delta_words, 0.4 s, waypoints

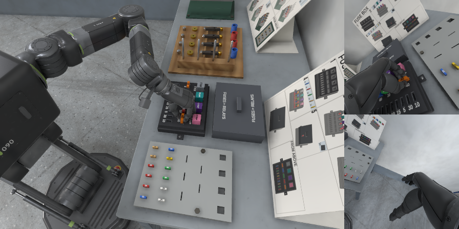R -284 333 26, 0 100 0, 90 0 -43, 96, tips 15 -12 123, 21 106 124, 4 106 125, -13 107 122, -28 104 102. L -1 611 435, 3 100 -2, -99 3 13, 3, tips 15 -37 124, 24 -55 126, 7 -56 125, -10 -43 56, -22 -42 51. Base. Camera 655, -5 81 59, 100 6 0

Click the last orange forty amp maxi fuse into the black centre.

R right 0 L left 1 down 16 away 1 tipaway 0 close 3t505473488i497516493m499512494r500501500l500500500 B500500500
